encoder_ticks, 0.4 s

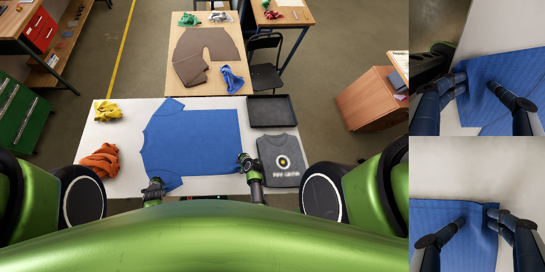R joints 9 -25 90 24 -29 146, 315 -236 18, 0 1 -100, -99 -14 0, 37, tips 0 -28 145, 12 27 146, -12 26 147. L joints 14 -40 96 -10 -16 -167, 193 255 18, 0 0 -100, 95 31 0, 37, tips 0 27 146, 12 -27 147, -12 -27 147. Torso joints 833. Base. Head -1 66. Camera 88 -1 1016, 40 -1 -91, -2 -100 0
2153,1761,3075,2319,1722,3708,37,0,-28,145,12,27,146,-12,26,147,2209,1589,3141,1933,1869,144,37,0,27,146,12,-27,147,-12,-27,147,833,0,0,2048,2033,2802

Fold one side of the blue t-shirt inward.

2145,1770,3066,2311,1724,3720,25,0,-22,145,12,20,146,-12,19,147,2212,1598,3135,1943,1866,132,21,0,17,146,12,-19,147,-12,-20,146,833,0,0,2048,2033,2802
